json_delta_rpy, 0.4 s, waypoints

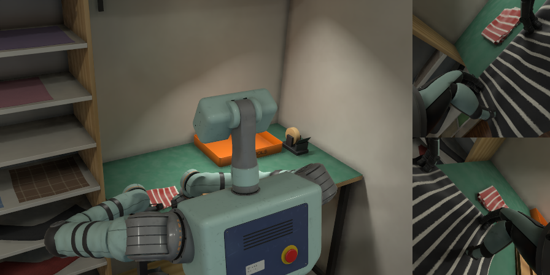R 533 -61 18, -10 0 -100, 100 -1 -10, 54, tips 13 7 104, 18 76 105, 3 71 105. L 532 116 16, -10 0 -99, -99 1 10, 50, tips 13 -8 105, 18 -70 105, 3 -71 105. Base. Camera -703 543 1013, 78 -44 -44, -48 -88 2

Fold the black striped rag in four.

{"right": {"position": {"x": 5.0, "y": -0.4, "z": -2.5}, "rotation": {"roll": 0.0, "pitch": 0.3, "yaw": -0.1}, "grip": 0.71, "thumb": {"thumb_x": 0.3, "thumb_y": -0.6, "thumb_z": 0.7}, "index": {"index_x": -0.1, "index_y": -0.1, "index_z": 0.0}, "middle": {"middle_x": 0.1, "middle_y": 6.1, "middle_z": 0.1}}, "left": {"position": {"x": 3.9, "y": -0.5, "z": -2.5}, "rotation": {"roll": 0.0, "pitch": 0.3, "yaw": 0.0}, "grip": 0.66, "thumb": {"thumb_x": 0.0, "thumb_y": 0.1, "thumb_z": 0.0}, "index": {"index_x": 0.1, "index_y": -1.0, "index_z": 0.2}, "middle": {"middle_x": 0.0, "middle_y": -6.0, "middle_z": 2.0}}, "base": {"forward": -0.1, "left": 0.1, "turn_left": 0.0}}
